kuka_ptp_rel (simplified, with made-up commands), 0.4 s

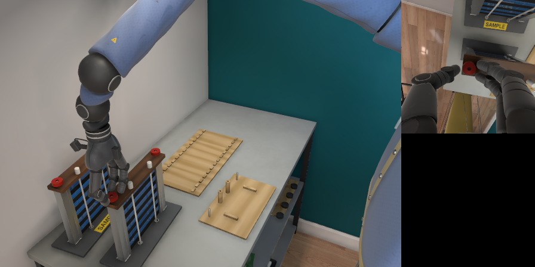R joints 115 -1 -133 90 -46 25 -99, 788 113 282, 0 0 -100, 17 -99 0, 34, tips 0 -29 177, 15 28 178, -15 28 178. Torso joints 866. Base. Camera 217 637 907, 41 -75 -52, -88 -47 -2

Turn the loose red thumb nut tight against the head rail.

PTP_REL {A1 3.74, A2 -4.23, A3 -7.91, A4 1.29, A5 10.49, A6 2.46, A7 -40.69}
